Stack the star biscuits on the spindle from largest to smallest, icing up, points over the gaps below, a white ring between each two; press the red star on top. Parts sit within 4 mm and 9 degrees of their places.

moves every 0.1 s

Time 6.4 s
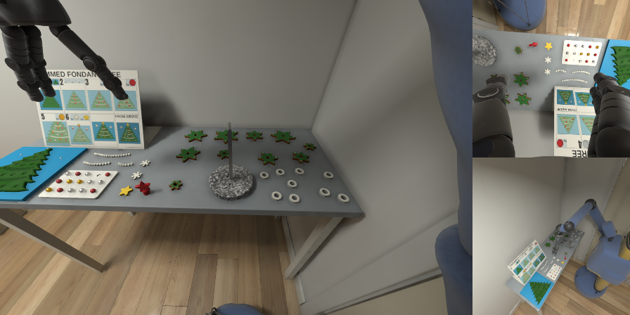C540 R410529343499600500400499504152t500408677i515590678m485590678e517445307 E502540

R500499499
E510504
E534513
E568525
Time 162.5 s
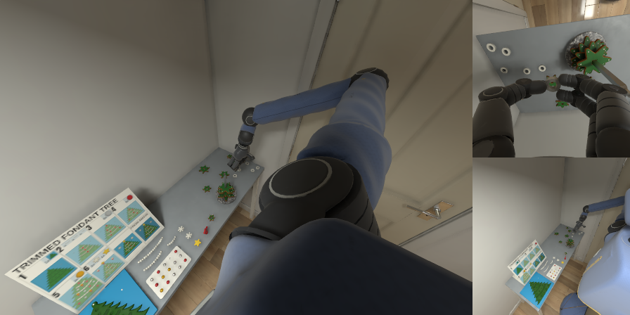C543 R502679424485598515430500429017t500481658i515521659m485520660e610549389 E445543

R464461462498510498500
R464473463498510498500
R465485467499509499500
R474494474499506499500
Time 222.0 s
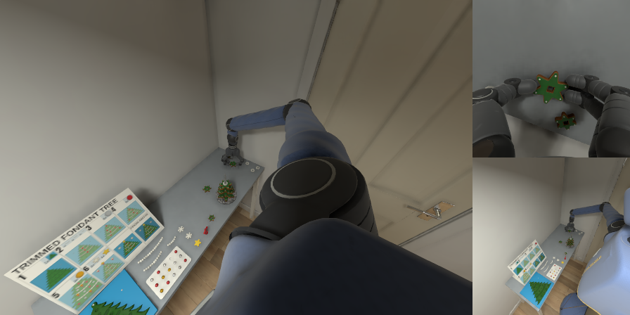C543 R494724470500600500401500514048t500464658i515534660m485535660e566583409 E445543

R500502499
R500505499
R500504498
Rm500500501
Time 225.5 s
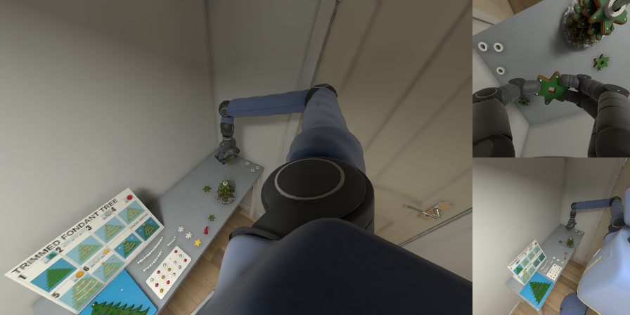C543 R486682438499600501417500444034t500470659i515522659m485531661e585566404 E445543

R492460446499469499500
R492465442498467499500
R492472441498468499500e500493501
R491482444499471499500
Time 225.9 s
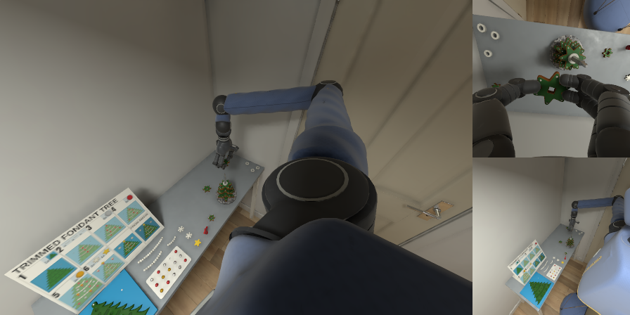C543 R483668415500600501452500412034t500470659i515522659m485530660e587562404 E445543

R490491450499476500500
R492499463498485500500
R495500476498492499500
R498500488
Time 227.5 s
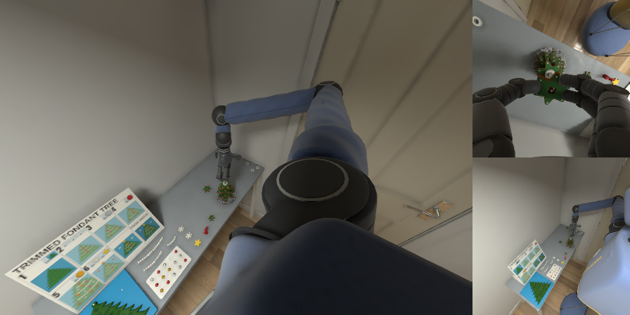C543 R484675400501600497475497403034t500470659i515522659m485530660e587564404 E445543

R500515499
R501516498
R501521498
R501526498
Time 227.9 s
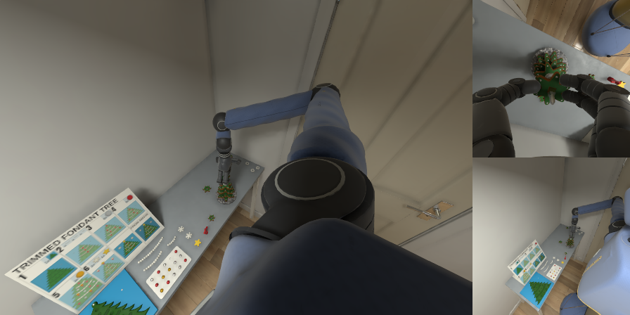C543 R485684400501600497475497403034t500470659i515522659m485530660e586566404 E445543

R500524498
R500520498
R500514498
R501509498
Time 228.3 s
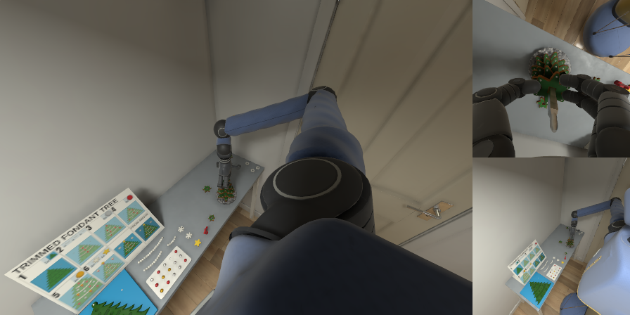C543 R485691400501600497475497403034t500470659i515522659m485530660e584569404 E445543

R501504498
hold
hold
R500497497t500503499i500499499m500496499
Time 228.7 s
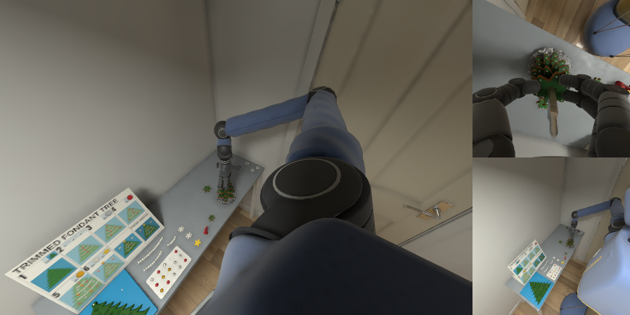C543 R485693400501600497475498403033t500470659i515522659m485530660e584569405 E445543

R500494496t500501500i500500501m500499500
R501488496t500499500i500502500m500502500
R501481497500501500500t500498499i500504500m500504500
R504479495500504501500t500497499i500505500m500505500
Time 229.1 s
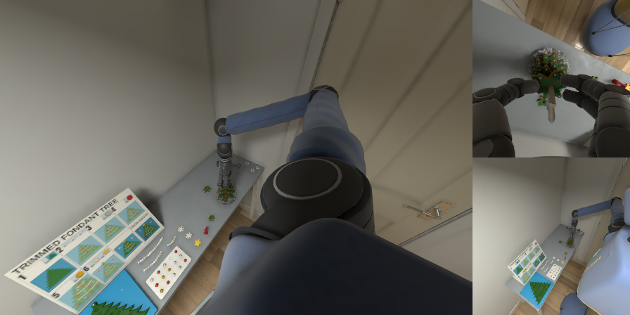C543 R485689399501600497475497403037t500468659i515523659m485531660e585568404 E445543

R510481494500509501500t500495500i500510501m500505503
R525482493501517501500t500496500m500502500
R539482494501524502500t500498500i500507501
R548487503502530503500m500499498
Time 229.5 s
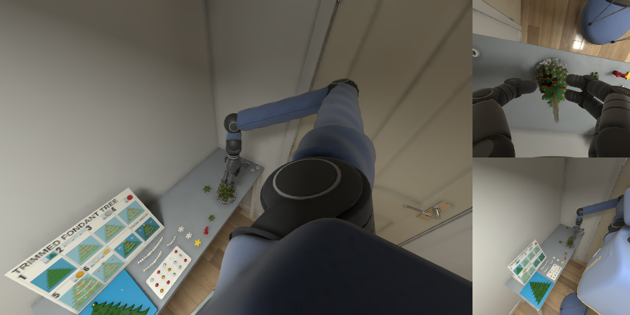C543 R497681397497600499448498415048t500464659i515533660m485535661e598560398 E445543

R550494516503533503500e551471468
R544502529503534503500e540478472
R537507540503535503500e527485479
R530511546504535502500e516490487
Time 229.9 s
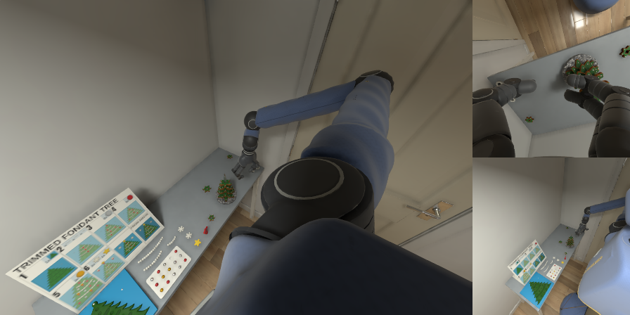C543 R515683412494600506413498451048t500464659i515534660m485534660e613551387 E445543

R525515549504534501500e506497495
R522519551504534501500e499503501
R519522552505534500500
R518526553505534499500
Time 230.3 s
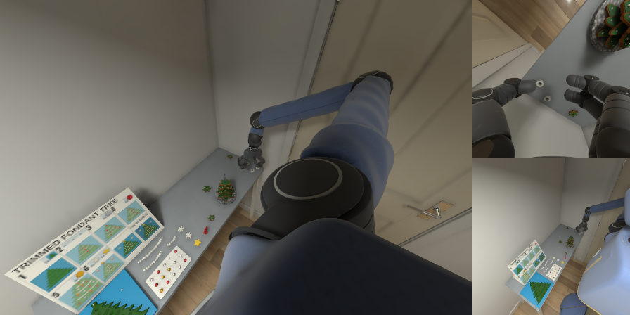C543 R524691434499599514400499500048t500464659i515534660m485534660e613551387 E445543

R516530553505534499500
R514534545505531498500
R512535536505527498500
R508528521504520498500
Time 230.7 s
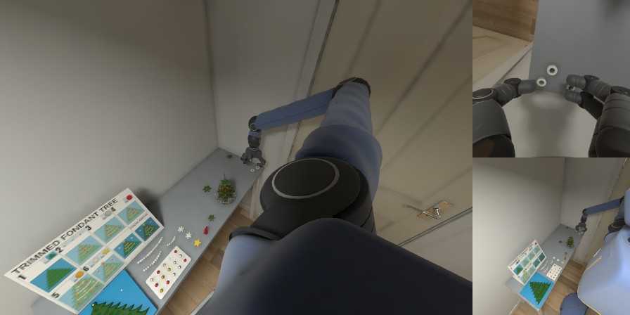C543 R531706452508598518410500543048t500464659i515534660m485534660e604558394 E445543

R504518508502512499500
R500508500502505499500
hold
R499499498
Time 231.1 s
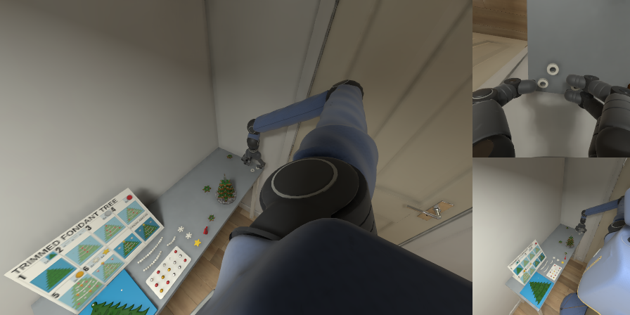C543 R532710454510598519413500549048t500464659i515534660m485534660e601561396 E445543

R500499499500500500500
hold
R500500499t500504500i500496500m500496500
R499507498t500505500i500495500m500495500
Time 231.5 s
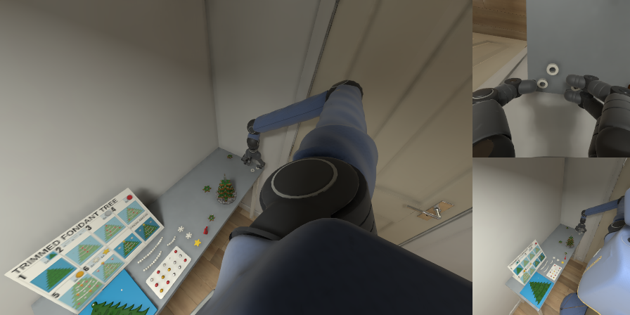C543 R532710454510598518413500549047t500464659i515534660m485534660e600561396 E445543

R499516498m500495500
R500525498t500502500i500500501m500499500
R500529498t500503499i500499500m500499500
R500525498500500501500t500503500i500498500m500498500
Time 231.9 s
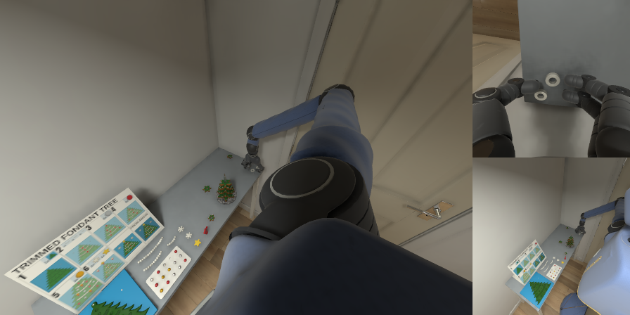C543 R531722454510598518413500549038t500469658i515530660m485530660e596565398 E445543

R500516499t500501499
R501506498t500503499i500496499m500496499
R500501498t500500499i500500501m500499500
Rt500502499i500499500m500498499
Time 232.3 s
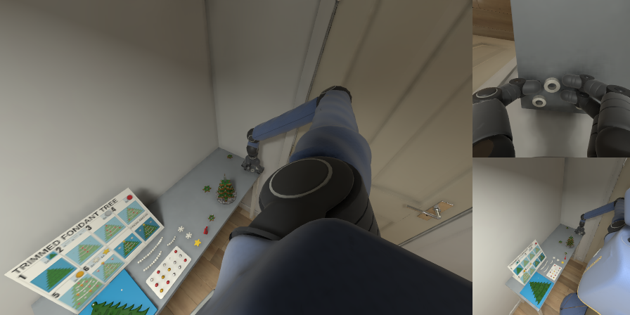C543 R531725454509598518413499549033t500471657i515527658m485527660e595567399 E445543

Rt500504499i500497500m500497499
Rt500503502i500498502m500496501
Rt500510502i500490502m500489501
R501499498t500510501i500490502m500490501
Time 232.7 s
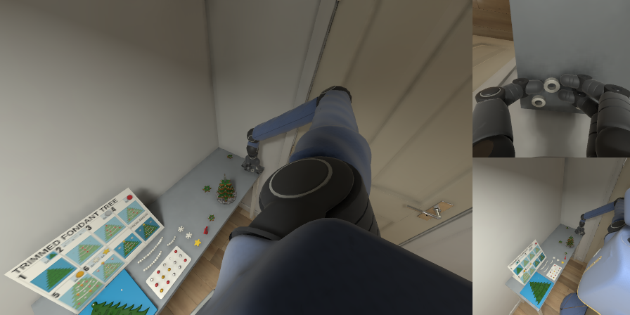C543 R531725454509598518413499549020t500478659i515521658m485520660e595567399 E445543

Ri500491502m500495500
Rt500497499i500502501m500499499
Rt500499497i500501499m500497497
Rt500501497i500500499m500495497
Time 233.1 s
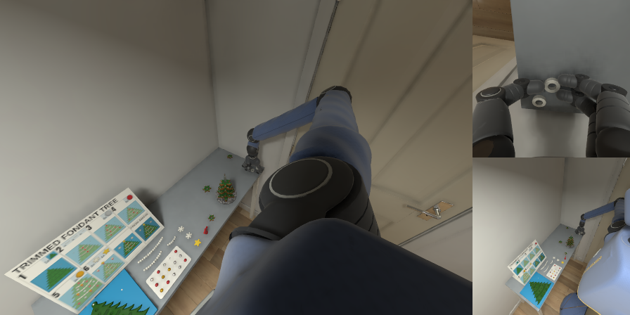C543 R532725454509598518413499549020t500477659i515520659m485520661e595567399 E445543

hold
Rt500504499i500498501m500496499
hold
hold
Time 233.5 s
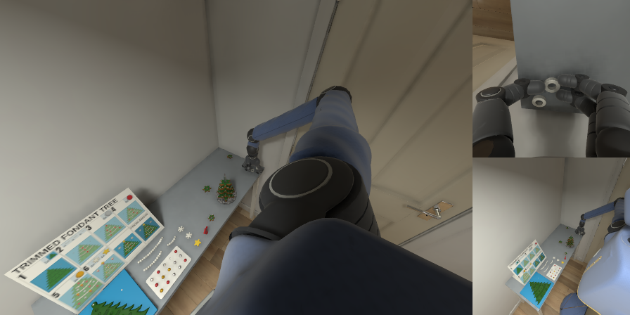C543 R532725454509598518413499549018t500478658i515520658m485519660e595567399 E445543

Ri500497500m500495498
hold
hold
R501498498
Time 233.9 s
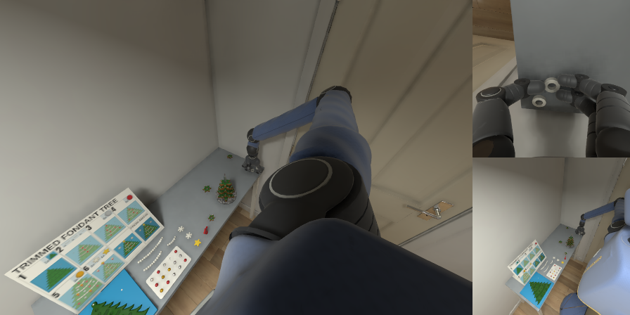C543 R532725454509598518413499549018t500478658i515519659m485519661e595567399 E445543

R501497498
R500495498
R499492498
R499488497500497500500
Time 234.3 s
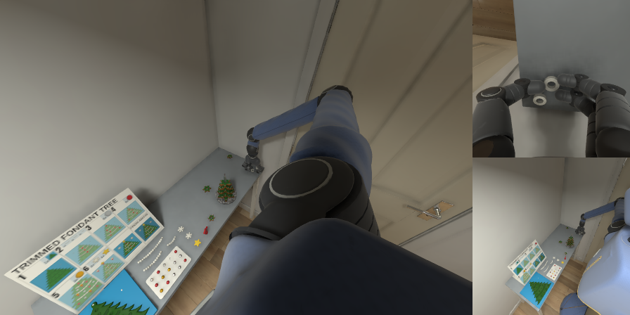C543 R531723453509598518413499549017t500479658i515519659m485517660e595566399 E445543

R497483494500494500500t500504499i500496499m500496498
R491473487500489500500
R485463480500485500500
R479456473500480500500t500505498
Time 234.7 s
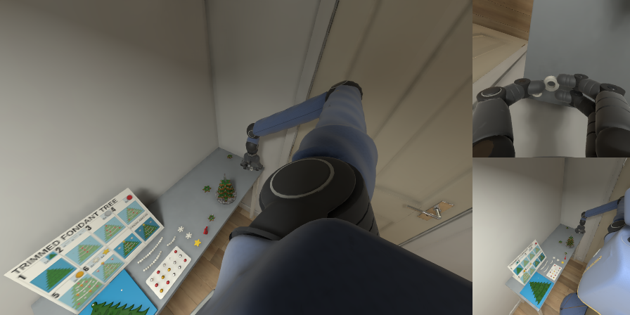C543 R527711448506598520405499532017t500478659i515518659m485517660e600561396 E445543

R474451469500476500500
R471451467499473500500
R470453466499472500500
R468455465499471500500
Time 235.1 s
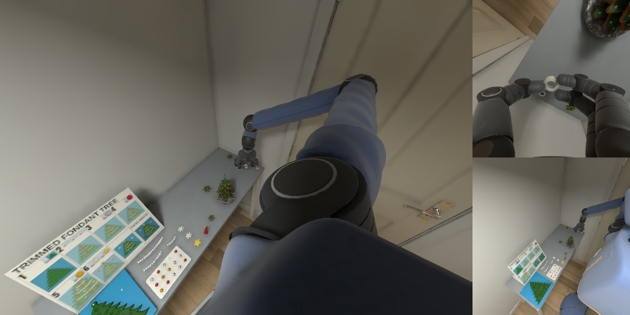C543 R514691434498598520400500493017t500479659i515518660m485517660e607555392 E445543

R466455464499470500500
R465457464499470499500e502500499
R464459464499470499500e497503503
R461462463498471499500e491505506
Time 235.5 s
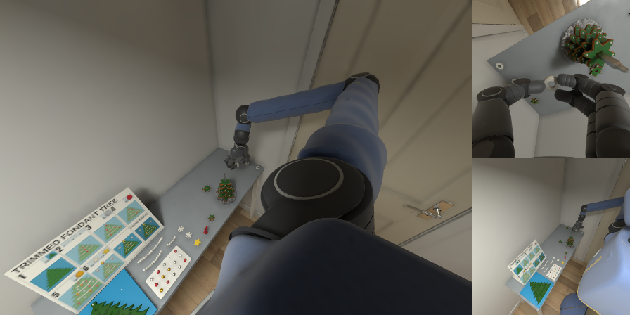C543 R500675421491598518410500455017t500479659i515518660m485517660e608553392 E445543

R460466463498472500500
R462475464499479500500
R467484466499487499500
R476492474499494499500
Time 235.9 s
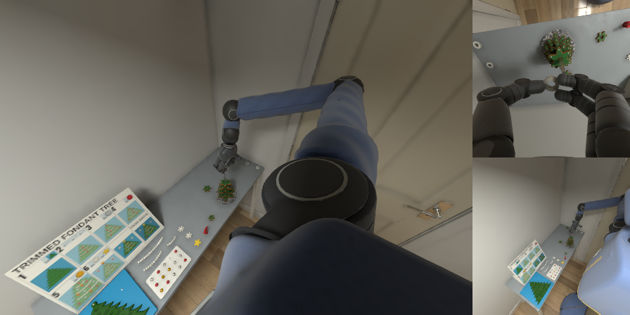C543 R483664405487598513429500429017t500479659i515518660m485517660e600557397 E445543

R485497483500498500500i500496497m500497499
R494499491
hold
hold
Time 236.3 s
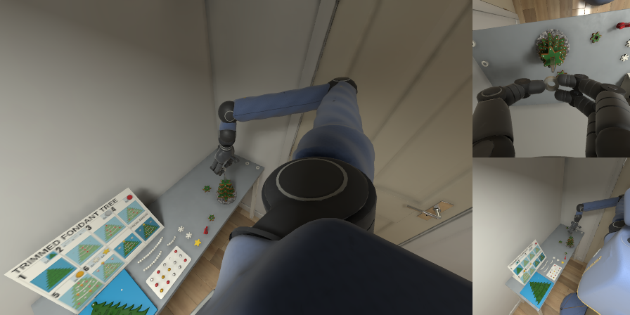C543 R481664403487598513430500429017t500479659i515518659m485517660e596559399 E445543

hold
R503502495t500506497i500495498m500496499
R505505491t500508496i500493497m500494498
R504510492t500509495i500492496
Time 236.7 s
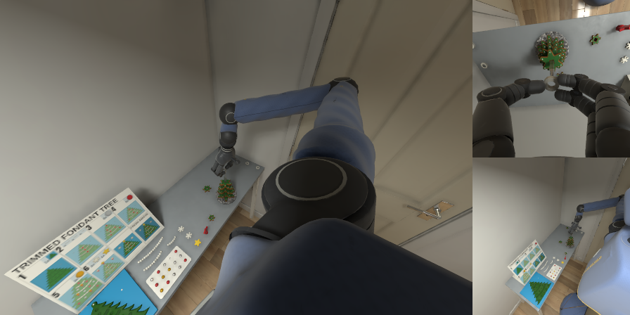C543 R482666401487598513430500429016t500479659i515518659m485517660e597559399 E445543

R502513496t500510495m500493497
R501515498
R500515499
R500516498
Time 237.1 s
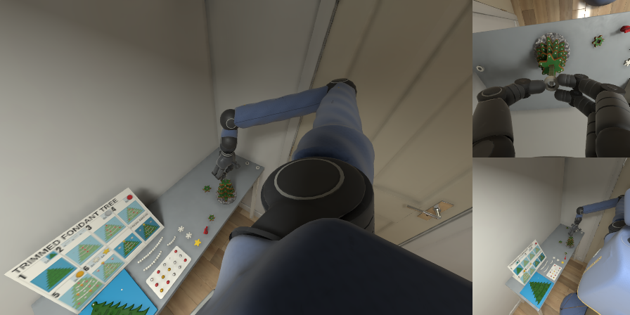C543 R482672401487598513430500429016t500479659i515518659m485517660e596560399 E445543

R501516498
R500518498
R500521498
R500521499
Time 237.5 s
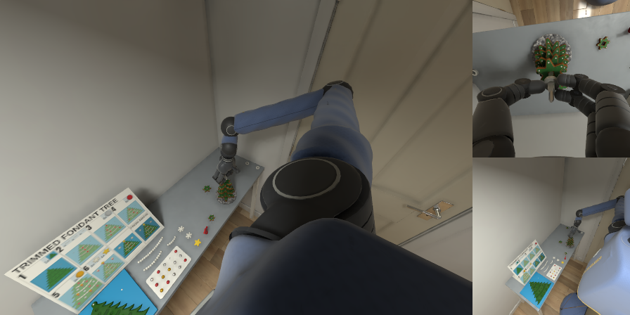C543 R482682401487598513430500429016t500479659i515518659m485517660e594562400 E445543

R500519499
R500515498
R500510498
R500504498
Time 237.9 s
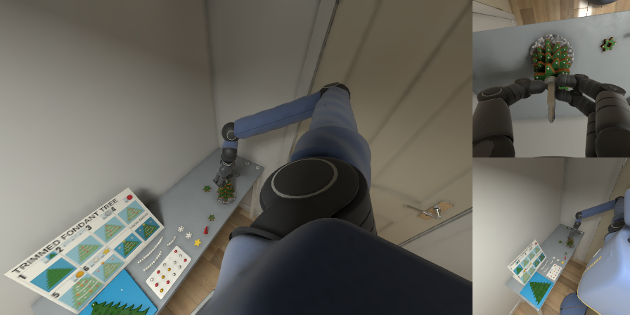C543 R483688401487598513430500429016t500479659i515519659m485517661e593564401 E445543

hold
R500500498
hold
hold
hold
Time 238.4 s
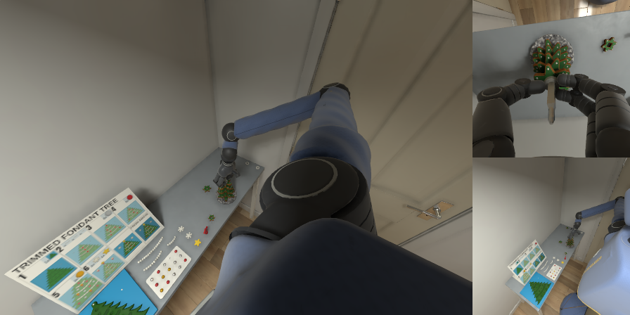C543 R482689401487598513430500429016t500479659i515519659m485517661e593564401 E445543

hold
hold
hold
R500497498t500508496
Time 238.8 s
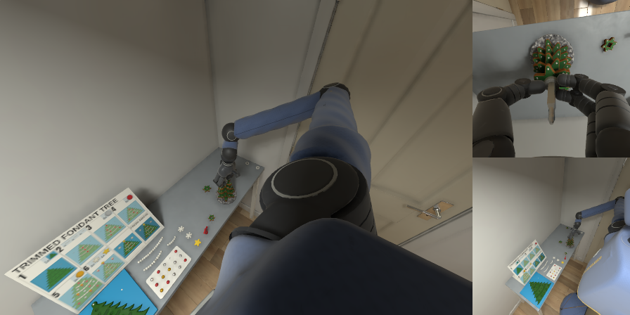C543 R482689401487598513430501429016t500479659i515518659m485517661e593564401 E445543

R500493498t500504498i500496498m500496498
R500488498t500499500i500501500m500501500
R499484498t500498500i500502500m500502500
R496486501499499500500t500497500i500504500m500504500
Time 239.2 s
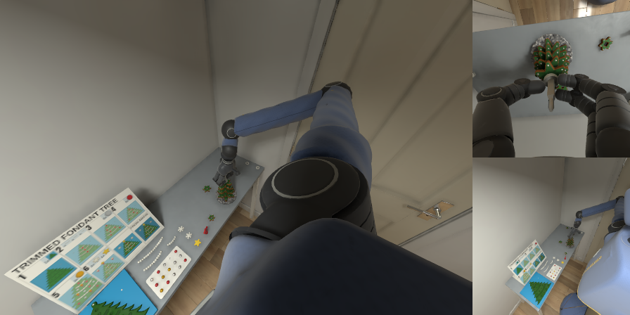C543 R482684400487598513430500429018t500478659i515519659m485518661e594563400 E445543

R491491506499499499500t500493500i500508501m500510500e493498505
R480499513499498498500t500488501i500513501m500514499e479506510
R466506521498497497500i500510501e465513517
R457517524497496496500e453522519
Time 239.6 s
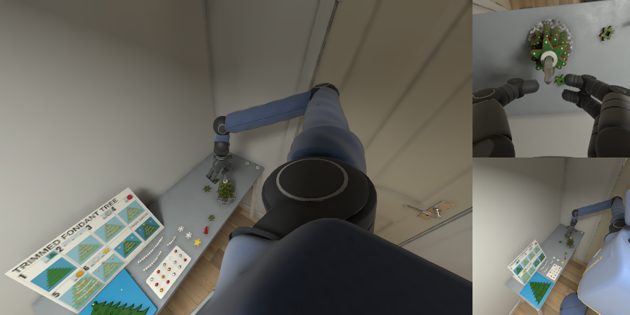C543 R472685408489599509433500426042t500467660i515531660m485531660e585566405 E445543

R455524522496495496500t500498500e447524518
R459531510496494495500t500500499i500501500
R467533499497494495500
R473535495497494495500
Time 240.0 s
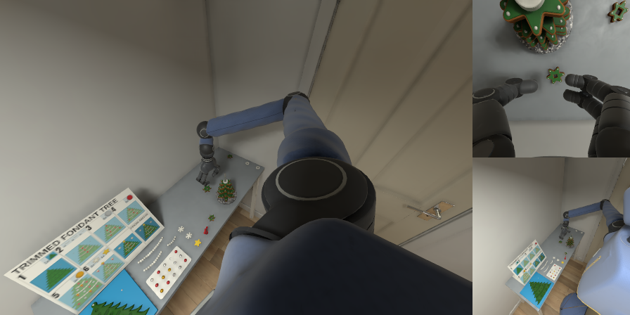C543 R456700411496600502439499421044t500466659i515532660m485533660e563577411 E445543

R479535498498495496500
R487528500499497498500
R494517500500498499500
R499507500
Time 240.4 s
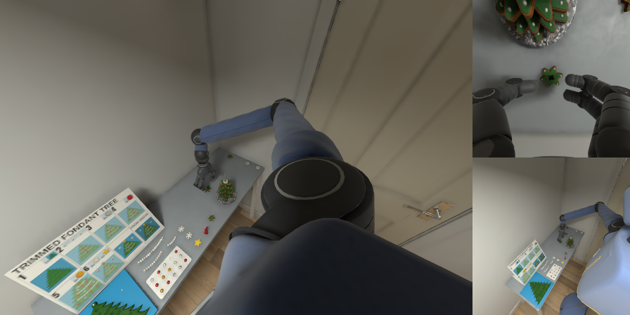C543 R451711412500600499443500418044t500466659i515532660m485533660e552584412 E445543

R500501498500500500500
R500498498
hold
R500500499
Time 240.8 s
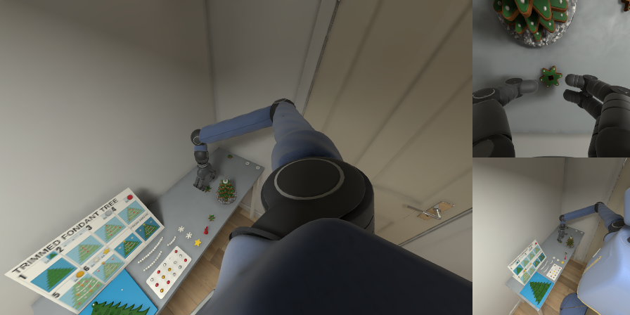C543 R451711412500600499443499418044t500466659i515532660m485533660e551584412 E445543

R500506499
R500513499
R500521499
R500525499
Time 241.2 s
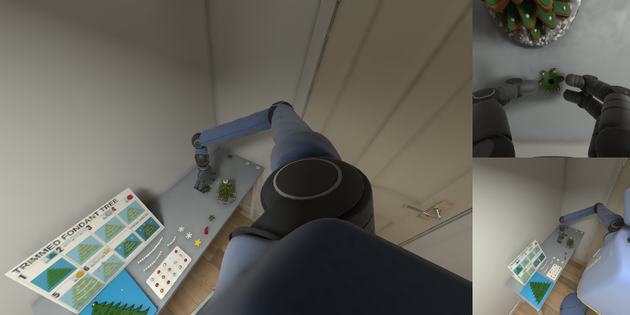C543 R451718412500600499443499418044t500466659i515532660m485533660e549587412 E445543

R500522499e495508499
R500515499
R500506498
hold
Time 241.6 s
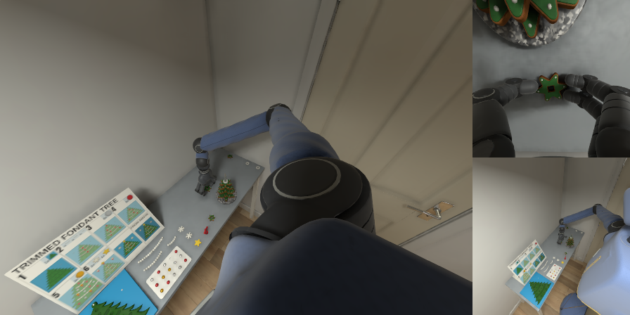C543 R451724412500600499443499418044t500466659i515532660m485533660e548590412 E445543

hold
hold
R500502499
R500505499
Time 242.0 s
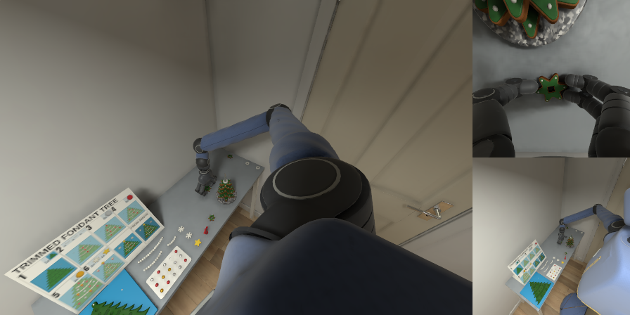C543 R451725412500600499443499418044t500466659i515532660m485533660e548590412 E445543

R500504499
hold
hold
Rt500509500i500492500m500492500
R500499499t500513500i500488500m500488500
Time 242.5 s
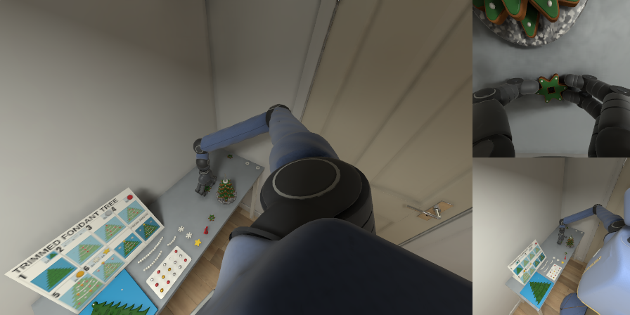C543 R451726412500600500443500418041t500468658i515531660m485532660e547590412 E445543

Ri500488500m500488500
Rt500497500i500488500m500501500
Rt500499498i500502499m500498498
Rt500502497i500502498m500496497
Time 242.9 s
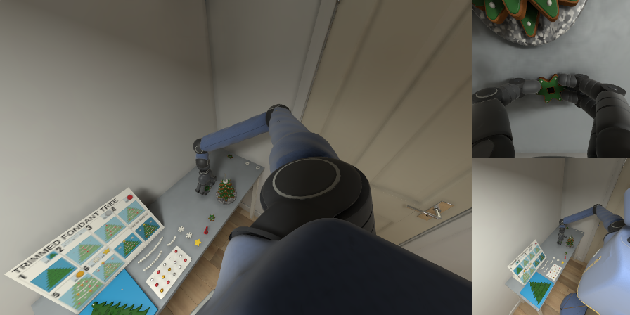C543 R451726412500600500443500418032t500470658i515521660m485528660e547590412 E445543

Rt500506497i500502498m500494498
Rt500505498i500499499m500495499
Rt500506498i500497499m500493498
hold
R501498498
